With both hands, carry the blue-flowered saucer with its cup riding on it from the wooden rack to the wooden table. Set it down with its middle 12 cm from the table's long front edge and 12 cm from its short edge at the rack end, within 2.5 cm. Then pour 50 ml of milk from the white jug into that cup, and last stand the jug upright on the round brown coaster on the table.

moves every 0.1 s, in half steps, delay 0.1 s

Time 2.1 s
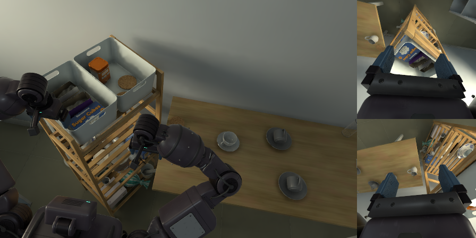C556 R490715356500600501401500516094e562711331 L408693372501600501401501516094e334690361

R501462504498500500500e492458483 L501462506e504460485
R501460504e492458485 L501460506498500500500e504458485
R501466504e494462487 L501466506e503462490
R503476506e498466488 L501478508e499466490
R501486506498502500500e499478492 L501488508e499476494
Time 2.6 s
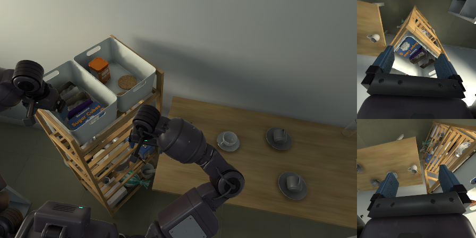C556 R491706357500600500401500516094e561703327 L409684374501600500401501516094e334681359

R501496504 L501496504
L500500502500500500500
hold
hold
hold
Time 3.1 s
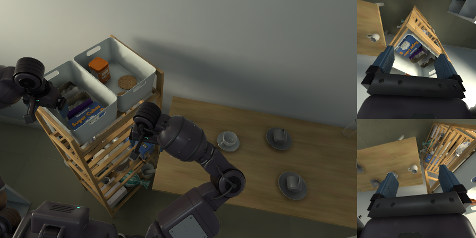C556 R491706358500600499401500516094e561700326 L409683375501600500401501516094e334679358

R499508504496500503500e502500498 L506504497504500497500
R498520514491502505460e504502497 L512512500507502493460e489496489
R497532521485506510460e504504497 L516522502512504486460e480494483
R495540523481508513460e505504495 L522526497518504482460e476502485
R495546525476508515500e505504495 L530530496521504477500
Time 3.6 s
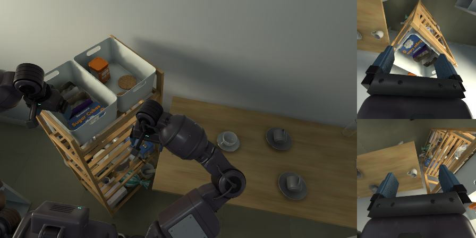C556 R490711361494599490402496520094e561701326 L412687374508599507402507518094e332678356

R497550527472510518500e504512501 L536534499523504475460
R499548526468512518460e502524512 L538532501523504473460
R501542520468510516460 L538530499522504471460
R500536514468510514464 L538526497522504471500
R501532510467510512500 L540524497520502471500
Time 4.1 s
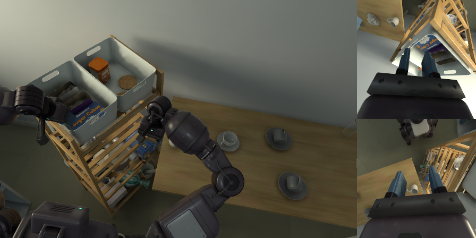C556 R490723367477591465406488531046e562705328 L422695374533591527407526525022e326682355

R503528510467510512500 L540522499518502469500
R505526505465510511500 L540520499516502470500
R504522501465510509500 L540520499516502470500
R504518499465510507500e501520506 L540520499514502470500
R506514497465510507500e501514504 L540520499512502468500
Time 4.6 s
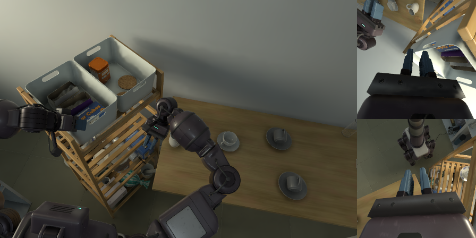C556 R490730369464572440411491544018e562714331 L433701373556572540418546533018e322688356

R504512497464510505500 L540520499512502468500
R503512496464510503500 L538520499510500470500
R501512494466510501500 L536522501508500471500
R501512494466510499500 L536524501506500469500
R499512494464508499500 L534526499504500469500e509532525
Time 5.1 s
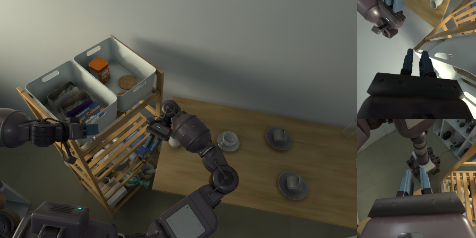C556 R491733368456548424415506553018e562719333 L443707373574550545434565538018e323693360

R495512495463508497500 L532528500504498471500
R494514497465508495500 L530530500502498471500
R492516497465510493500e497512506 L529534502500496472500
R488520500464510491500 L525540503498496472500
R484524502466510488500 L520544501496496472500
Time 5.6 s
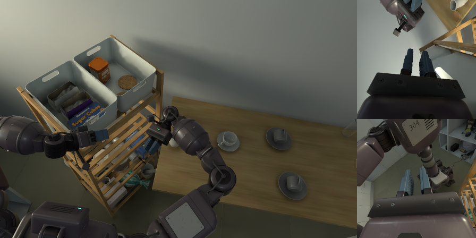C556 R490737367450522416421529554018e562724334 L452716373584527547453580538018e328706369

R478528505466510488500 L518550502494494473500
R475532509466510486500 L517554504493492475500e526598529
R471538512468510484500 L512560502491492477500e525604521
R468542516470512484500 L508566503491490477500e522610513
R464548519469512482500 L505572505489488479500e519620504
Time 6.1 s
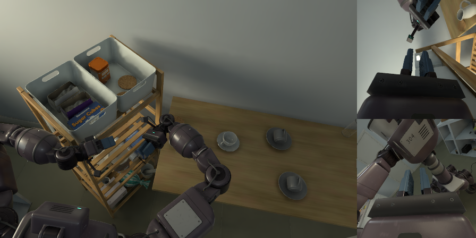C556 R483746369444502417431555548018e560730338 L456731374585511551471591529018e334732378

R459552524471512482500 L503576506487488481500e519642487
R455558528473514479500 L499580504485486482500e516662472
R452564533475516477500 L493586505486484484500
R448568535475516477500 L491588507484482484500
R444570538477516477500 L489592508482482486500e501608447
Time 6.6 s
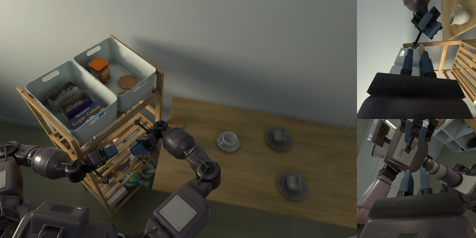C556 R471762377433493426450578537018e553737344 L456753376579504562485598513018e339770373

R443574540479518477500 L487594506482480488500e498600440
R441578544478520475500 L483594506482478488500e503618413
R442578546480520474500 L483596506481478490500e510638382
R440580546483522476500 L479596507481476492500e517634367
R440580548485522476500 L477596507481474492500
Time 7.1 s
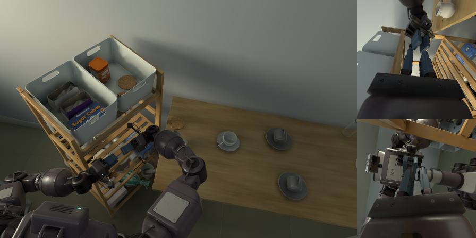C556 R455783389420496440476594526018e540747353 L451778378566508575495600493018e340803351

R442582550484524474500 L477594507481472494500e517576389
R442580552486524474500 L477590507481472496500e524564392
R442580550489526475500 L475588507481470496500e524550406
R442578550489528475500 L475586509482470498500e532544407
R446574548491528475500 L475582509480468501500e542542406
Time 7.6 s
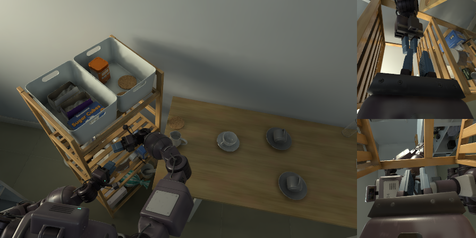C556 R439805402409509459503599514018e525757359 L445803381544520587504597476018e345824321

R450570545493528475500 L475578507482468500500
R453566545495530476500 L475572507482468502500
R455564544495530476500 L475566509482466504500e551518441
R459558540495530478500 L477558509484466504500e564518437
R462552535497530478500 L478554505485466506500
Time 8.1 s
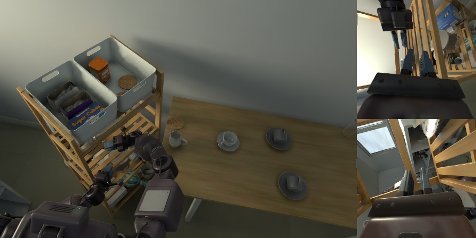C556 R426824414406528482527596503018e511764361 L438823384516537592512592462018e357832301

R468548533499530480500 L479548507485466508500
R472540532501530480500 L481540509485466508500
R475536526501530480500 L483536506485466508500
R479528521502530482500 L485528506487466510500e551498501
R482522517502528486500 L487522506489470510500
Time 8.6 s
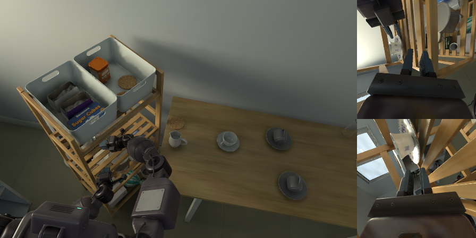C556 R417836423412546510546588491018e502766362 L432836386480550584520586453018e376834293

R488514514504524487500 L489514508491476509500
R493508507503518492500 L493508505493482507500
R497504504501512494500 L496504503495486505500
L498502500
hold
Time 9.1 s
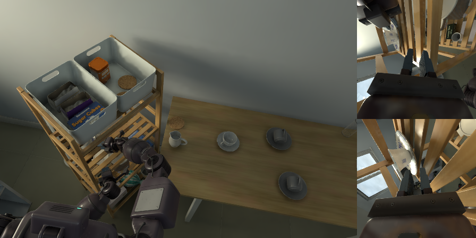C556 R415839425418553523551585485018e502765362 L430839387465553577522585452018e383833294

hold
R494504501
R486510504 L500500500
R475518507
R465522511
R459524511
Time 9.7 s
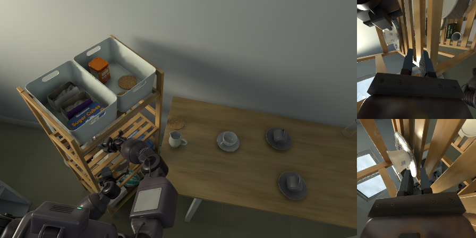C556 R412841426418553523551585485018e495768361 L430839387465553577522585452018e383833294

R459522511502502498500
R467518508
R475510507
R482506504
R484506504500500500482
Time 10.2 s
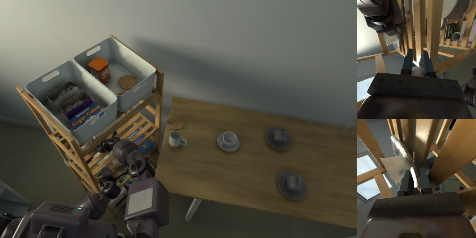C556 R403846428419553524551585486018e484773359 L430839387465553577522585452018e383833294

R494508503
R502508500
hold
hold
hold
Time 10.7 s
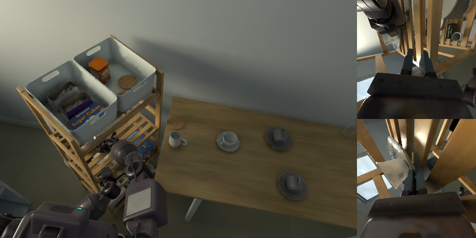C556 R402847429419553524551585486004e481775358 L430839387465553577522585452018e383833294

hold
hold
R506504497500498500500
R513506494500496500500
R529506488500492498500
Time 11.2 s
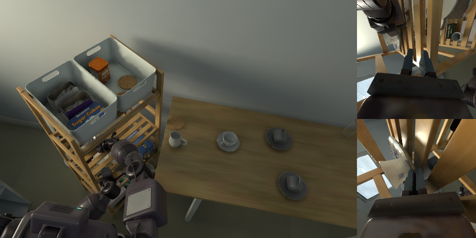C556 R402847428418552523550585486004e481775358 L430839387465553577522585452018e383833294

R540506481500486498500
R551506477500482498500
R557506474500482498500e550482510
R559506474499480496500e545482508
R559506472499478496500e543486504
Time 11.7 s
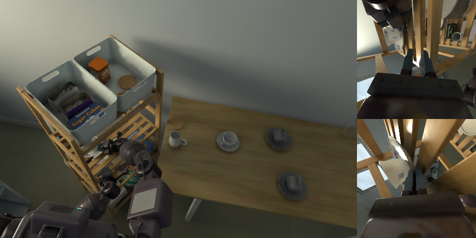C556 R414847423415552512551586493004e492773360 L430839387465553577522585452018e383833294

R559506472500480498500
R559506472500480498500
R555506474497480496500
R547506478499484496500
R534506483499488496500
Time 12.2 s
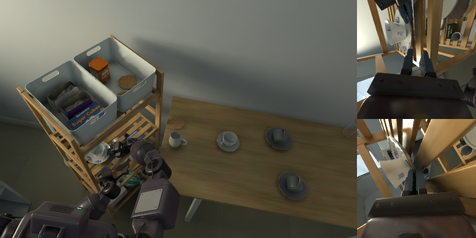C556 R428847417415552497552585502004e503770360 L430839387465553577522585452018e383833294

R525506489500492498500
hold
hold
R504506497
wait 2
L497504506
L494508515
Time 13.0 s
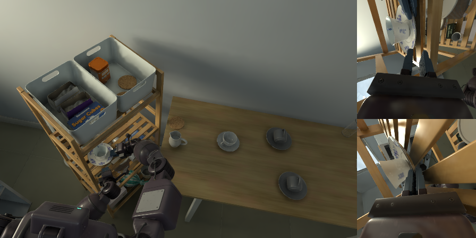C556 R431847415415552493552586505004e506769360 L430839387465553577522585452018e383833294

L492512527
L489516538
L485518542e492498531
L485516540500500502500e490498532
L486512534e493498525
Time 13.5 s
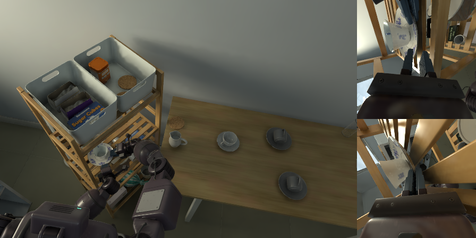C556 R431847415415552493552586505004e506769360 L427842394465553577522585452018e382832299

L491510523e496498515
R504506497 L492506517e497498510
L494506513500500500482e497498508
L499508506
L502508498
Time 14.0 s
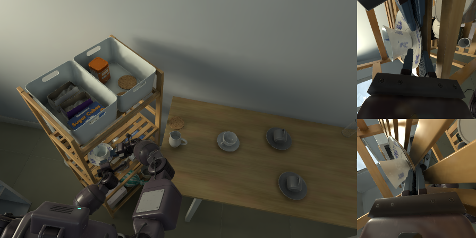C556 R431847415415552493552585505004e506769360 L424844401464553577522585452018e381832304

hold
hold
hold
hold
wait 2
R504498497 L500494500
